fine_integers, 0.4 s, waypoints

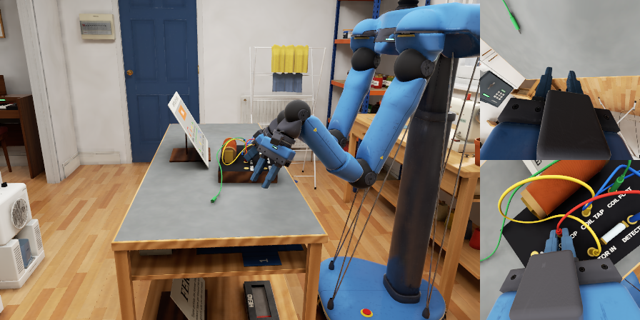R 570 0 74, 59 -34 -73, -51 -86 -2, 11. L 549 359 113, 46 14 -88, -76 57 -31, 31. Base. Camera 622 1337 493, -1 -95 -31, -100 1 1
56968,-13,7434,26644,-7498,10587,1065,54901,35872,11269,-12625,23286,-1376,3149,0,0,0

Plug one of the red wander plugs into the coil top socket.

56942,-41,6069,26801,-7560,10432,46,55116,35876,11190,-12630,23304,-1361,3149,1,5,-1
